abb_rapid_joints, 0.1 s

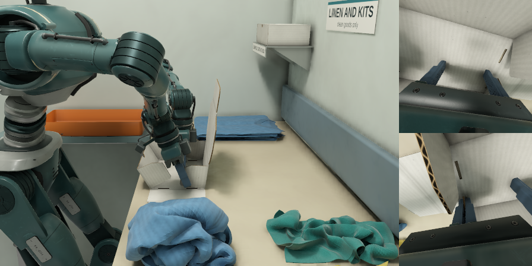R joints 91 30 -126 117 -131 62 -75, 412 -117 25, 36 -1 -93, 2 100 0, 3. L joints 65 22 -91 98 65 -83 77, 401 38 15, 2 0 -100, 2 100 0, 89. Torso joints 414. Base. Camera 410 -1098 455, 4 96 -28, 100 -4 0
T_ROB_R: MoveAbsJ [90.5,29.8,-125.7,116.6,-131.2,61.7,-75.4], vmax, fine, tool0;
T_ROB_R: g_MoveTo 3.0;
T_ROB_L: MoveAbsJ [65.4,21.6,-91.2,97.5,65.1,-82.9,76.6], vmax, fine, tool0;
T_ROB_L: g_MoveTo 89.0;
Set_torso [413.7];
Set_base [0.0,0.0,0.0];

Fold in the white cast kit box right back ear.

T_ROB_R: MoveAbsJ [89.0,29.3,-126.2,114.2,-129.7,59.3,-77.5], vmax, fine, tool0;
T_ROB_R: g_MoveTo 0.0;
T_ROB_L: MoveAbsJ [64.5,21.7,-91.6,96.7,64.8,-81.8,76.1], vmax, fine, tool0;
T_ROB_L: g_MoveTo 89.5;
Set_torso [412.1];
Set_base [0.1,-0.1,0.0];
